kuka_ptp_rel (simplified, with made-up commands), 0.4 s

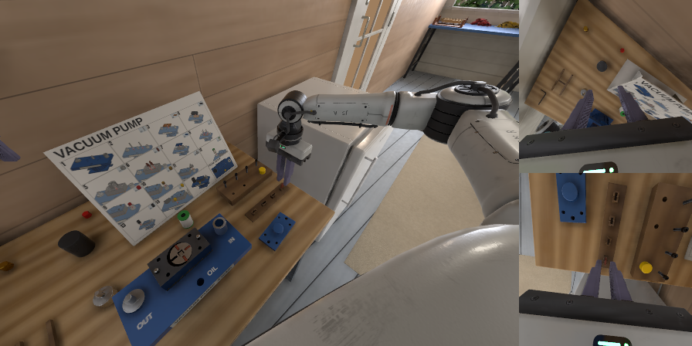R joints 87 50 -98 91 -92 80 -70, 498 -290 834, 0 0 -100, 93 36 0, 18. L joints 116 38 -99 69 -73 104 -83, 540 282 1087, 0 0 -100, 91 -41 0, 54. Torso joints 337. Base. Camera 143 -34 1307, 63 -29 -72, -42 -91 0

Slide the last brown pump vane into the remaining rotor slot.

R: PTP_REL {A1 -0.39, A2 -0.34, A3 -1.72, A4 -0.46, A5 -0.22, A6 -2.01, A7 0.01}
L: PTP_REL {A1 0.01, A2 -0.04, A3 0.00, A4 -0.09, A5 0.01, A6 0.03, A7 -0.05}
